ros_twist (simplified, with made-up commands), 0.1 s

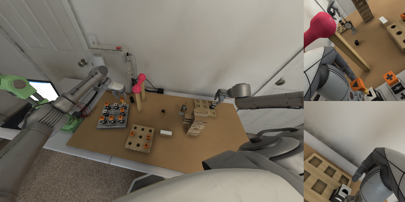R 480 -674 108, 0 1 -100, 88 -48 -1, 18, tips 15 26 134, 17 75 135, 7 47 80, -11 43 71. L 704 26 141, 1 -2 -100, 28 96 -2, 9, tips 16 -33 134, 17 -69 135, 7 -49 68, -11 -46 60. Base. Head -18 48. Camera 131 -28 701, 63 -20 -75, -31 -95 0

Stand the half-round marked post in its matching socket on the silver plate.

right_twist: {linear: {x: -0.003, y: -0.004, z: -0.030}, angular: {x: 0.00, y: 0.00, z: 0.00}}
right_gripper: {position: 0.018}
right_thumb: {thumb_x: 0.000, thumb_y: 0.000, thumb_z: 0.000}
right_index: {index_x: 0.000, index_y: 0.000, index_z: 0.000}
right_middle: {middle_x: 0.000, middle_y: 0.000, middle_z: 0.000}
right_ring: {ring_x: 0.000, ring_y: 0.000, ring_z: 0.000}
left_twist: {linear: {x: 0.000, y: 0.000, z: 0.000}, angular: {x: 0.00, y: 0.00, z: 0.00}}
left_gripper: {position: 0.000}
left_thumb: {thumb_x: 0.000, thumb_y: 0.000, thumb_z: 0.000}
left_index: {index_x: 0.000, index_y: 0.000, index_z: 0.000}
left_middle: {middle_x: 0.000, middle_y: 0.000, middle_z: 0.000}
left_ring: {ring_x: 0.000, ring_y: 0.000, ring_z: 0.000}
cmd_vel: {linear: {x: 0.000, y: 0.000}, angular: {z: 0.00}}
head: {pan: 0.00, tilt: 0.00}
